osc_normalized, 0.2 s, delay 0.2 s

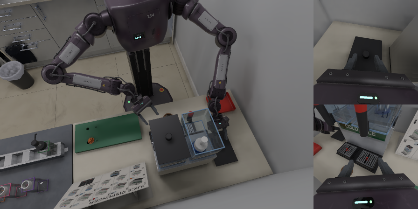R 473 -116 159, 74 31 -60, 38 -92 0, 74. L 720 219 67, 78 -5 -63, -7 -100 0, 52. Base. Camera 856 -222 1068, -44 16 -88, 39 92 -2

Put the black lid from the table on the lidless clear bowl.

[0.001, -0.002, -0.001, 0.000, 0.000, 0.000, -0.34, 0.065, -0.006, -0.081, 0.000, 0.000, 0.000, 0.75, 0.000, 0.000, 0.000]
